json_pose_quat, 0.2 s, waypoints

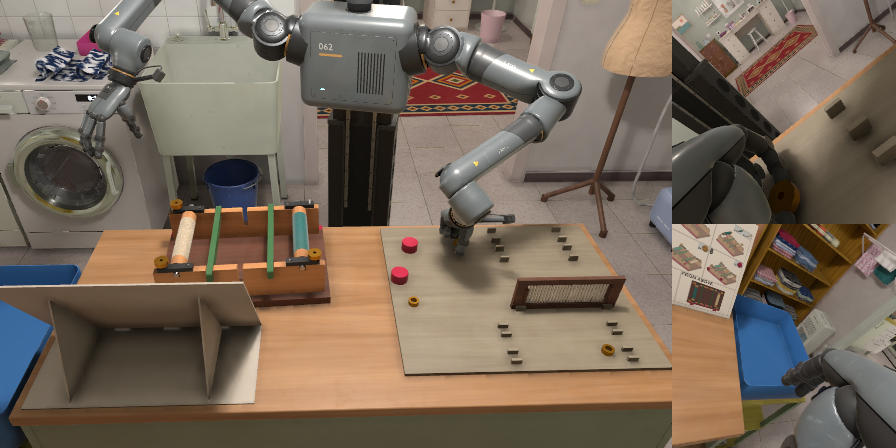R 424 -510 224, 0 0 -100, 91 -42 0, 96, tips 17 -13 122, 29 106 123, 6 107 125, -18 107 121. L 364 313 7, 0 0 -100, 97 24 0, 10, tips 17 -27 107, 25 -64 109, 6 -43 69, -13 -40 61. Base. Camera 1439 228 839, -79 -16 -60, -21 98 1
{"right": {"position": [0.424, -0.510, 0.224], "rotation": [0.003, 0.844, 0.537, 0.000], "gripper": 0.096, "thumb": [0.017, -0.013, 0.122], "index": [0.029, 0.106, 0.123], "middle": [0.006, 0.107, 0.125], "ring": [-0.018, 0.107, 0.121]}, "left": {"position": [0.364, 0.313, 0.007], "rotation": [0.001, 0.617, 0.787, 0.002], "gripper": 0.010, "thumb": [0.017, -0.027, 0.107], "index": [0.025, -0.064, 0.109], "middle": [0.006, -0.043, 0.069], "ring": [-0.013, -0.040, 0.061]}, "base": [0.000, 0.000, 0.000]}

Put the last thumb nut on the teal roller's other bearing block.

{"left": {"position": [0.365, 0.311, 0.017], "rotation": [0.001, 0.612, 0.791, 0.002], "gripper": 0.000, "thumb": [0.018, -0.034, 0.105], "index": [0.025, -0.055, 0.105], "middle": [0.006, -0.044, 0.067], "ring": [-0.013, -0.041, 0.058]}}
